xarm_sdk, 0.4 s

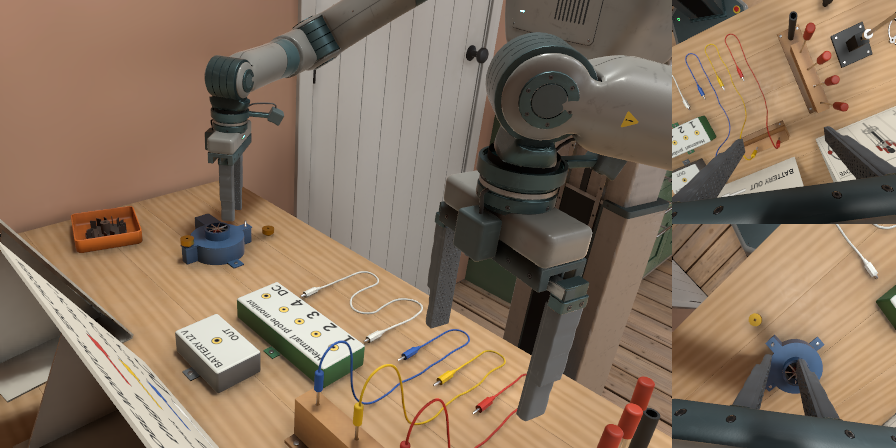R 613 -254 886, 1 -1 -100, 56 83 0, 41. L 578 428 1037, 0 0 -100, 0 100 0, 128. Base. Camera 915 746 1396, -42 -78 -46, -89 45 5
right.set_servo_cartesian([613.1, -253.8, 885.6, 179.9, 0.7, 145.9])
right.set_gripper_position(270)
left.set_servo_cartesian([578.4, 427.9, 1036.5, -179.9, -0.1, -180.0])
left.set_gripper_position(850)
base.move(0.0, 0.0, 0.0)

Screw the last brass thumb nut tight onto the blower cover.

right.set_servo_cartesian([530.7, -276.4, 858.3, 180.1, 0.2, 201.2])
left.set_servo_cartesian([578.5, 428.1, 1036.4, -179.9, -0.1, -180.0])
